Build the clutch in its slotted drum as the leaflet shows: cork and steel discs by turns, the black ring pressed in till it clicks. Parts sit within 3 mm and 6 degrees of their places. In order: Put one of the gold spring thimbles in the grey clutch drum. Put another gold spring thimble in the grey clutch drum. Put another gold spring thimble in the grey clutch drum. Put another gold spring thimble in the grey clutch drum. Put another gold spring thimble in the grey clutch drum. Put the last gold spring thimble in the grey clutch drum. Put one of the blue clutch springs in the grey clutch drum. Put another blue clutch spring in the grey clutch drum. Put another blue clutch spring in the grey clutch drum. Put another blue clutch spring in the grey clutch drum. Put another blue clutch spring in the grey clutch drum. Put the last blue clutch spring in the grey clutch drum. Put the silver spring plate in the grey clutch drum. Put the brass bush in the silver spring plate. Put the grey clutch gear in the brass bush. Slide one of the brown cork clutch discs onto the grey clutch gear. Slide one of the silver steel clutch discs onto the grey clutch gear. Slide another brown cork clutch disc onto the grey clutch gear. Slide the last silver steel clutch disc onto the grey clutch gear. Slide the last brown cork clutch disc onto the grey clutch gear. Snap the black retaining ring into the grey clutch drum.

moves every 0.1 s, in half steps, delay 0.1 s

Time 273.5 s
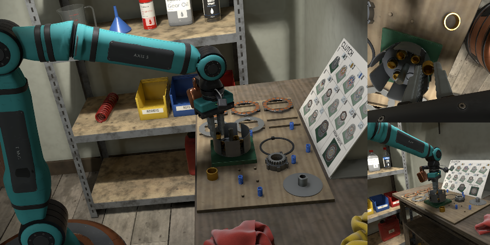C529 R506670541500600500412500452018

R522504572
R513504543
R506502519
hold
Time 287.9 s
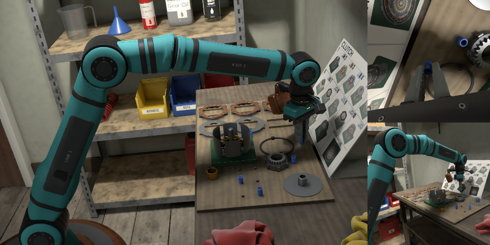C529 R563682540500600500420500441013

R365442534500510500500
R361444535500510500500
R360448536500512500500
R360450536500512500500
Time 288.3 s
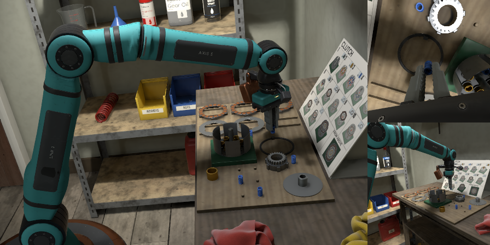C529 R541673546501600500416501445013

R359456537500510500500
R363464534501510503500
R378482531
R402500524501506503500
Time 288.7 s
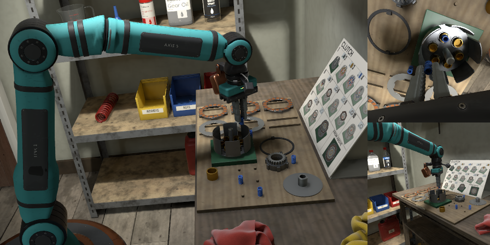C529 R521667551501600500414501450013

R438512515
R468516507
R487510502
hold
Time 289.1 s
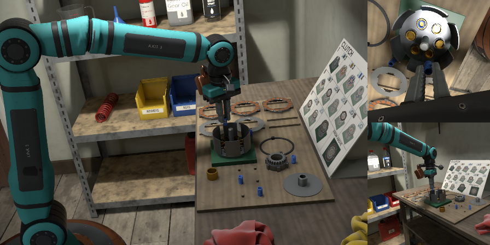C529 R510669554500600500413500451013

hold
R498498499
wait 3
R498524499
R498550499
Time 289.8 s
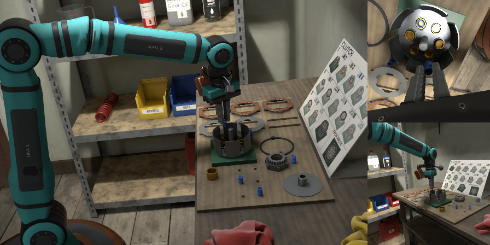C529 R510670554500600500413500451013

R498564499
R498556499
R497538501
R497528501
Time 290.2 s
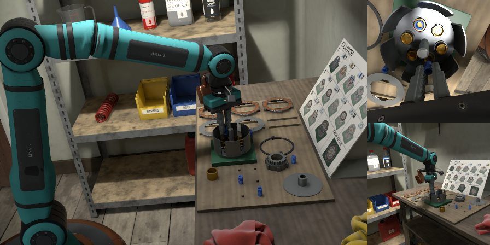C529 R510679554500600500413500451013

R500522500
R498518499
R498512499
hold
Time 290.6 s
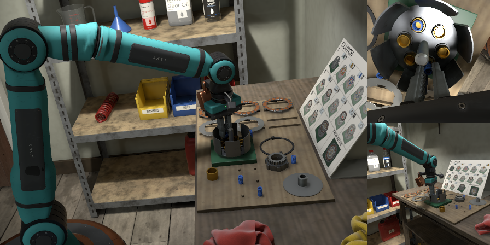C529 R510684554500600500413500451013

hold
hold
R498498499500500500505
hold
hold
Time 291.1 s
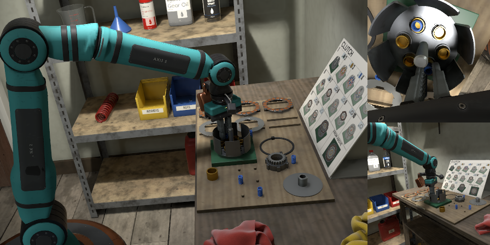C529 R510684554500600500413500451018

hold
R500486500
R500468500501502498500
R507440504501512498500
R518418512500528500500
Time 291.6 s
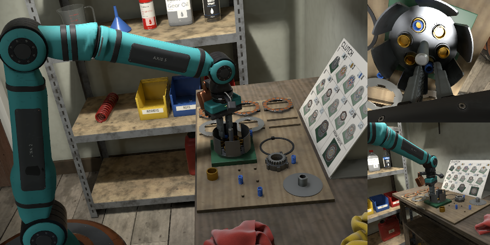C529 R510680554500600500412500453018

R544416528500546500500
R573440546500562500500
R589484557500572500508
R593534559500578500500
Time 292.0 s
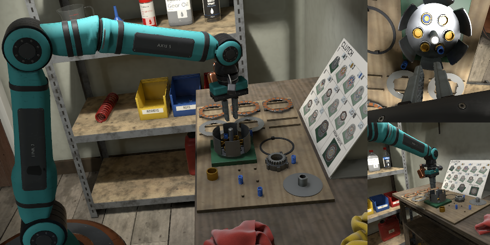C529 R518669559500600500403500477018

R575568548500570500500
R550582531500556500500
R527570517500538498500
R511550507500522498500
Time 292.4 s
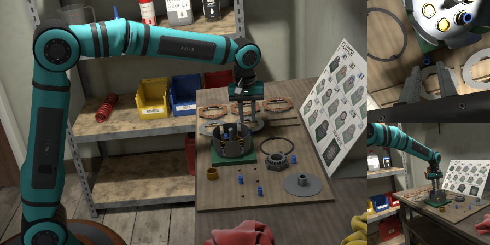C529 R531681567499600500402499518026

R502526502
hold
hold
hold
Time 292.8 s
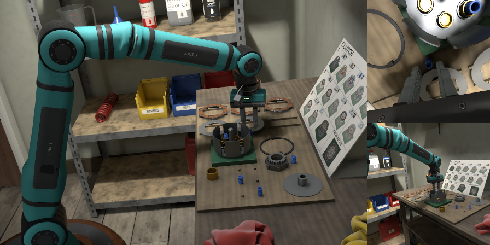C529 R531685567500600500402500522026

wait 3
R500498498
hold
hold
R500514500
R500530500
R498538500
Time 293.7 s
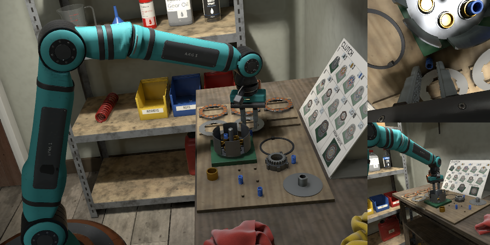C529 R532687567500600500402500522026

R498532498
R498516498
hold
R498502500
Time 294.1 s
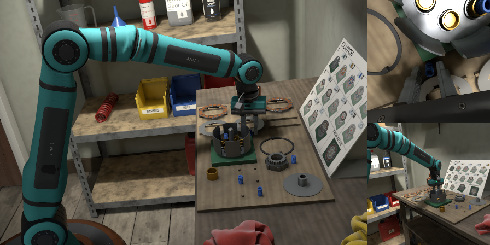C529 R532692567500600500402500522026

hold
R498498500500500500484
hold
hold
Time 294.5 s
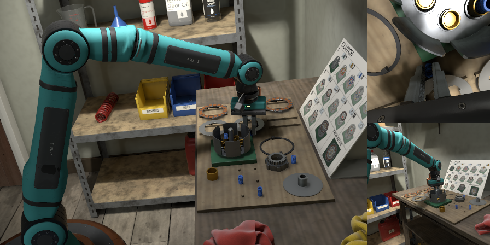C529 R531692567500600500402500522012

hold
R500488498
R500470498
R497444497502502500500
R495418497502504500500
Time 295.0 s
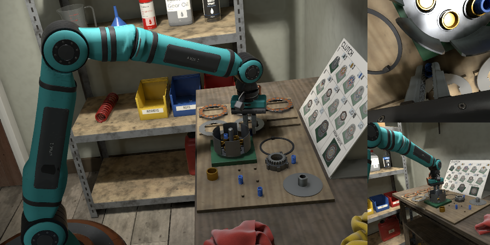C529 R532688567500600500402500522013

R486402485500510500500
R471396464500516500500
R454406437500524500500
R436424418500528500500
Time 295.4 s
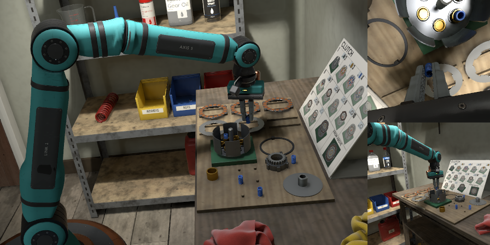C529 R529674564500600500404500528013

R427450405500532500500
R422472400500530500500
R427492405500528500500
R438510419498520501500
